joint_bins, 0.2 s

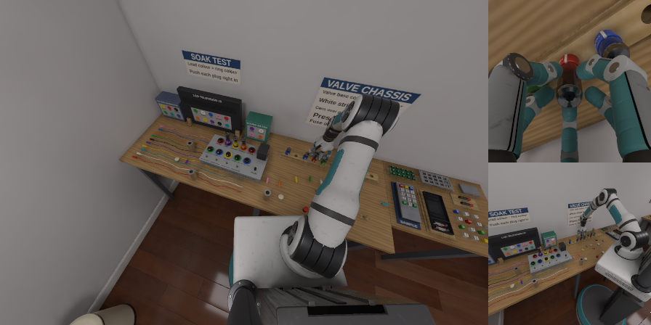R joints 28 54 85 0 42 -9, 597 -282 84, 0 0 -100, 95 -32 0, 36, tips 0 -26 146, 24 -8 146, 15 21 146, -15 21 146, -24 -8 147. Torso joints 769. Base. Camera 13 184 902, 55 -1 -84, -2 -100 0

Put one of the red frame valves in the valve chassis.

128 128 128 128 128 128 44 128 132 128 125 129 128 126 125 128 130 126 128 131 129 128 128 128 128 128
